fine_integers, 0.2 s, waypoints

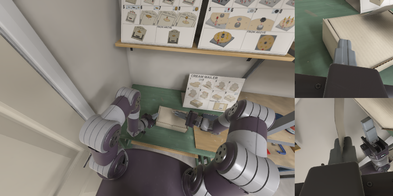R 425 -98 158, 36 91 -20, -58 5 -81, 4. L 423 40 89, 79 -54 -29, -56 -83 1, 0. Base. Camera 17 18 738, 65 15 -75, 23 -97 0
42549,-9780,15785,-15671,8249,1535,408,42256,3999,8911,21742,-6573,16123,0,0,0,0

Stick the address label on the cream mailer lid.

40344,-9559,12503,-15823,7980,1778,0,42305,3997,8514,21853,-6605,15992,1,4,11,0
